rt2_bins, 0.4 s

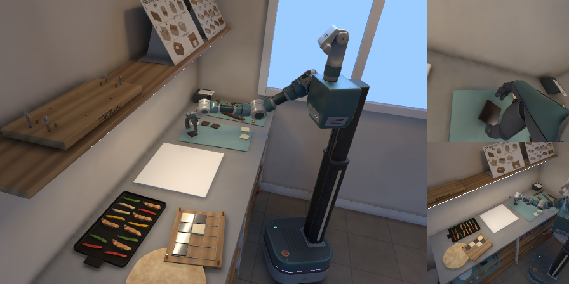R 694 -364 48, 0 0 -100, 53 -85 0, 63, tips 15 8 124, 24 86 126, 7 86 126, -10 40 66, -21 39 60. Base. Camera 796 1298 1009, -12 -84 -53, -99 12 3

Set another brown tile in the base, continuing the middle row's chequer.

0 125 127 113 128 128 128 88 128 128 128 128 128 128 128 128 128 128 128 128 128 128 128 128 128 128
